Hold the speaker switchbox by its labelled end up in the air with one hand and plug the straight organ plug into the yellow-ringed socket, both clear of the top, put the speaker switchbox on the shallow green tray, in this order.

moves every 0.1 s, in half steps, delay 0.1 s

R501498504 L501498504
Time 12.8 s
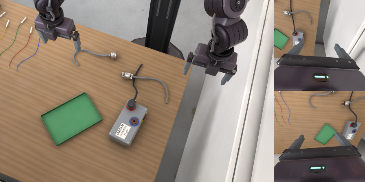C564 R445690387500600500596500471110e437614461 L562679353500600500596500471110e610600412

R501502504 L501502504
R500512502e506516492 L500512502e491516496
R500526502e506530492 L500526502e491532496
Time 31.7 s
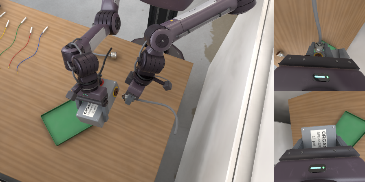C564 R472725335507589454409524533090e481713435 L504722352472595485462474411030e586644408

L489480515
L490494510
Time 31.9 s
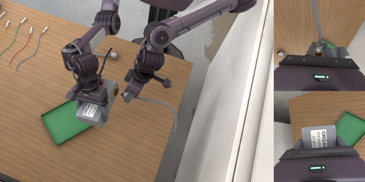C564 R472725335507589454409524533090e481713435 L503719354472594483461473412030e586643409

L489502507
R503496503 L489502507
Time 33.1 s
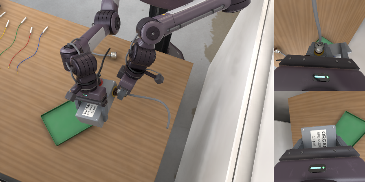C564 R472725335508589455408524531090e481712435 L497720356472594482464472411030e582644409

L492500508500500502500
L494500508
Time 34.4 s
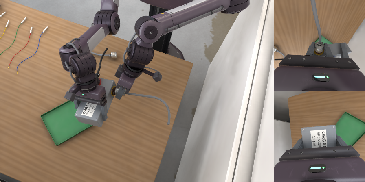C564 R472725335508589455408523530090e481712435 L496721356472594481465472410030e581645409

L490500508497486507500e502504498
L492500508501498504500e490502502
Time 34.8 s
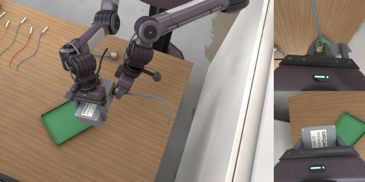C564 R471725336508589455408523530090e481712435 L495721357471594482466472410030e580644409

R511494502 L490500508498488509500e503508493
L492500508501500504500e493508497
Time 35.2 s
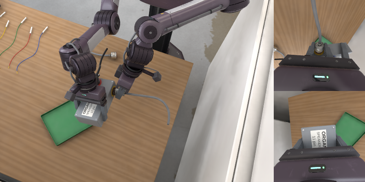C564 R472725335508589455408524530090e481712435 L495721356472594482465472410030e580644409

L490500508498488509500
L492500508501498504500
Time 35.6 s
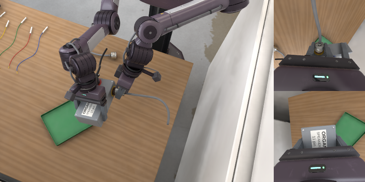C564 R471725335508589455408523530090e481712435 L495721357472594482466472410030e580644409

L490500508498486509500
L492500508499498504500
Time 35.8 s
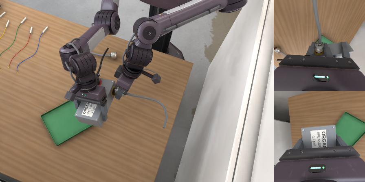C564 R471725335508589455407524529090e481712435 L495721357472594481467472410030e581645409

L491498506502516498500
L489498507500506502500
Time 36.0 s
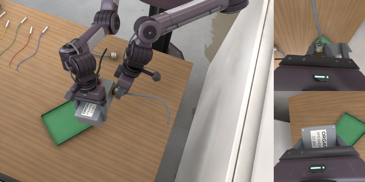C564 R471725335508589454408523530090e481712435 L495721357472594481466472410030e580645409

L490500508500488508500
L492498508501498504500
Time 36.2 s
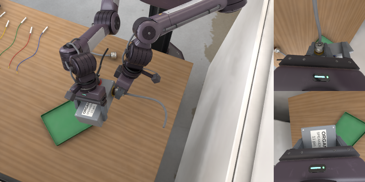C564 R471725335508589455407524530090e481712435 L495721357472594481466472410030e581645408

L491498506502516498500
L490498508500504502500
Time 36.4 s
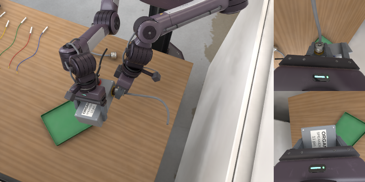C564 R471725335508589455408523530090e481712435 L495721357472594482465472410030e580645409

L490500508498488509500
L492498508499500504500
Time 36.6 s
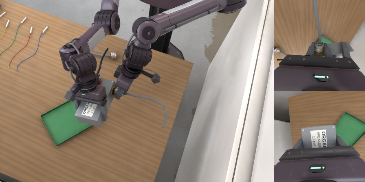C564 R471725335508589455407524530090e481712435 L494721357472594481467472410030e581645408

L493498506502516498500
L489498507500504502500
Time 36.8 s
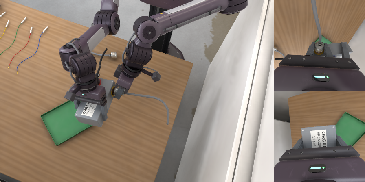C564 R472725335508589455408524530090e481712435 L495721357472594481465472411030e580645409

L490498508500488508500
L492498508501500504500
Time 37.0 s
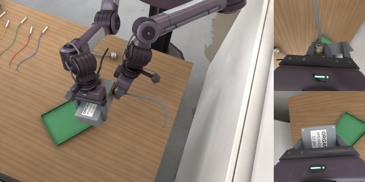C564 R471725335508589455407524530090e481712435 L494721357472594481467472410030e581645408

L491498506502516498500
L489498507500504502500
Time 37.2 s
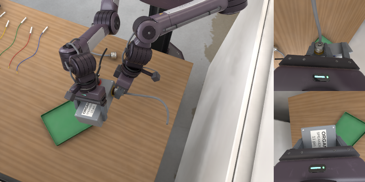C564 R472725335508589455408523530090e481712435 L494721357472594482465472410030e579645409

L490498508498488509500
L492498508499498504500
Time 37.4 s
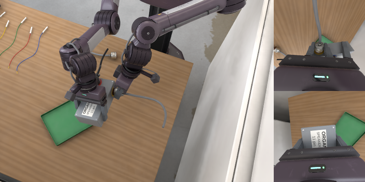C564 R471725335508589455407524530090e481712435 L494721357472594481466472410030e581646408

L493498506502516498500
L491498506500504502500
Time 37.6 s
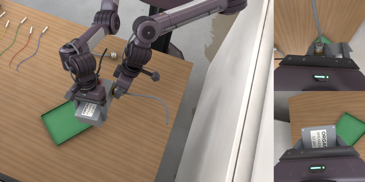C564 R471725335508589455408524530090e481712435 L494721357472594481465472410030e579646408

L490500508498488509500
L492498508501498504500
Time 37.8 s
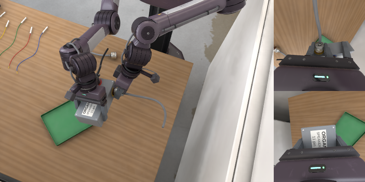C564 R471725335508589455408524530090e481712435 L494721357472594481467472410030e581646408

L494498508503516497500e477502505
L492498508502512500500e482500504
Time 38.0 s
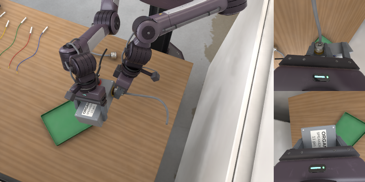C564 R472725335508589455408524530090e481712435 L494721357472594482466472410030e579645409

L490498508499498504500
L490498508499496506500
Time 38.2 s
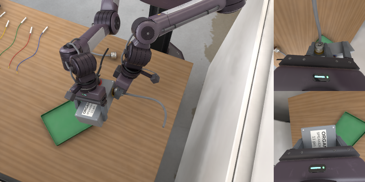C564 R471725335508589455408524530090e481712435 L494721357472594482464473411030e579645409

hold
hold
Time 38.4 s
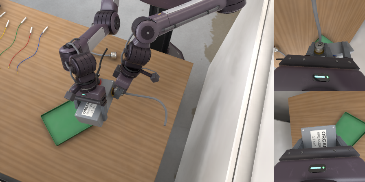C564 R471725335508589455407523530090e481712435 L494721357472594482466472410030e580645409

hold
L491498506499494506500
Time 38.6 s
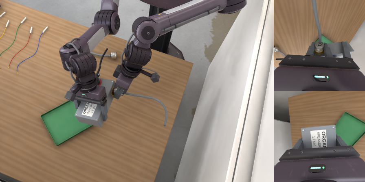C564 R471725335508589455407523530090e481712435 L494721357472594482466472410030e580645409

L489498507497490507500
L491498506500504502500
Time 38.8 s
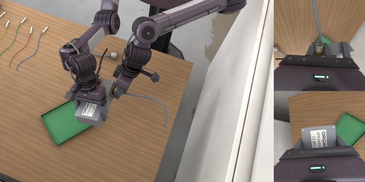C564 R471725335508589455407523529090e481712435 L494721357471594481468472410030e580645408

L493496506502516498500
L491498506500504502500
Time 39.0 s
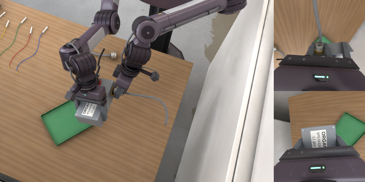C564 R471725335508589455408524530090e481712435 L494721357472594482466472410030e579645409

L492498508498490509500
L492498508499500504500
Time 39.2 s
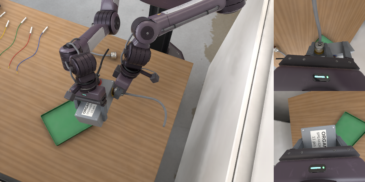C564 R471725335508589455408524530090e481712435 L494721357472594481466472410030e580646408

L493496506502516498500
L491496506502510500500
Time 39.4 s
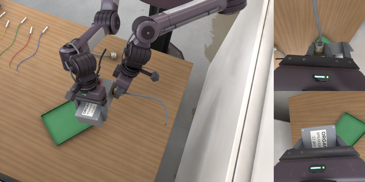C564 R472725335508589455408524530090e481712435 L494721357472594482465472410030e579645409

L493498506499498504500
L503496503499500504500
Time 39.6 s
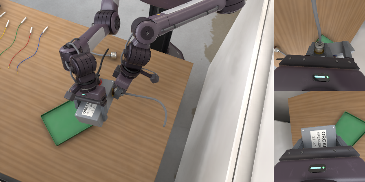C564 R471725335508589455408524531090e481712435 L494721357472594483464473411030e579646408

L514492499500506502500
L518490496502508500500
